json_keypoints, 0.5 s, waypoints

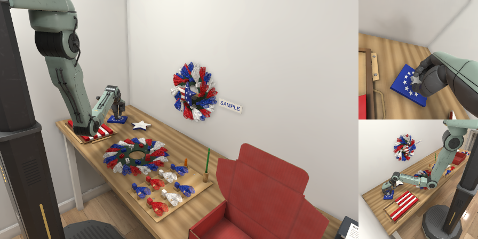R 535 361 837, 4 3 -100, 77 64 5, 16, tips 20 38 148, 31 73 150, 8 73 149, -13 49 74. Camera -251 -872 1479, 70 59 -41, 66 -75 6
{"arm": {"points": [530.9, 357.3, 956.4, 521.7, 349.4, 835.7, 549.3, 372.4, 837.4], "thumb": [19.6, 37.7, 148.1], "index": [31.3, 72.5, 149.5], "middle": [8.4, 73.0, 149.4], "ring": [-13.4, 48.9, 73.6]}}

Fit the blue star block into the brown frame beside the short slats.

{"arm": {"points": [523.9, 360.8, 979.4, 521.0, 357.9, 859.0, 537.2, 371.2, 860.1], "thumb": [21.4, 54.0, 143.3], "index": [29.8, 64.5, 147.0], "middle": [8.0, 65.6, 146.4], "ring": [-13.5, 50.8, 68.0]}}
